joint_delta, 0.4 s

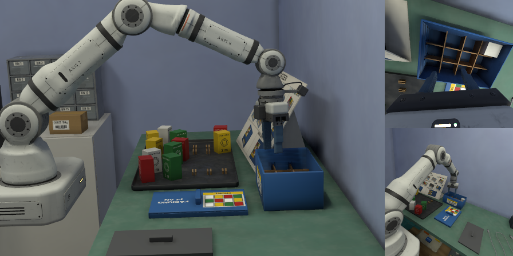R joints -3 44 73 -5 63 -13, 715 17 124, 1 -8 -100, 32 -94 8, 60. Torso joints 472. Base. Camera 572 -1500 520, -4 98 -22, 100 4 -4

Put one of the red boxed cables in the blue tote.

R423423647508429448500 B500500500
